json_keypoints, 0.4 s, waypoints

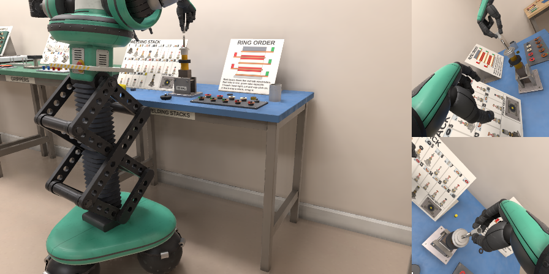R 471 -46 1071, 0 0 -100, 94 35 0, 7, tips 16 33 124, 24 56 126, 6 56 125, -10 41 61, -22 40 55. L 455 217 1040, 21 -37 -91, -46 78 -42, 47, tips 15 -4 125, 15 -90 125, 7 -43 74, -10 -40 66, -22 -39 60. Base. Camera -790 -1147 1049, 76 58 -30, 61 -79 -1
{"right": {"points": [470.8, -46.2, 1191.2, 458.1, -50.8, 1071.2, 483.7, -41.4, 1071.2], "thumb": [16.2, 33.2, 124.4], "index": [24.3, 55.6, 125.9], "middle": [6.4, 55.6, 125.0], "ring": [-9.6, 41.0, 61.0], "little": [-21.7, 40.0, 54.8]}, "left": {"points": [430.0, 261.2, 1148.2, 439.3, 242.9, 1025.2, 470.1, 190.2, 1053.9], "thumb": [15.0, -3.9, 124.5], "index": [14.9, -89.6, 125.1], "middle": [6.5, -43.1, 73.8], "ring": [-10.1, -40.3, 65.9], "little": [-21.7, -39.1, 59.7]}, "base": [0.0, 0.0, 0.000]}

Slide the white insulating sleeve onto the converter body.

{"right": {"points": [472.5, -49.1, 1178.4, 461.7, -49.7, 1058.5, 480.5, -42.8, 1058.4], "thumb": [16.5, 37.6, 123.2], "index": [23.8, 52.2, 124.9], "middle": [6.3, 54.5, 124.6], "ring": [-9.7, 40.4, 61.8], "little": [-21.6, 40.0, 54.7]}, "left": {"points": [430.1, 261.2, 1148.1, 439.3, 243.1, 1025.1, 470.2, 190.1, 1053.9], "thumb": [15.1, -3.6, 124.5], "index": [14.9, -89.8, 125.1], "middle": [6.5, -43.1, 73.7], "ring": [-10.1, -40.4, 66.0], "little": [-21.0, -39.0, 59.2]}, "base": [0.0, 0.1, 0.000]}
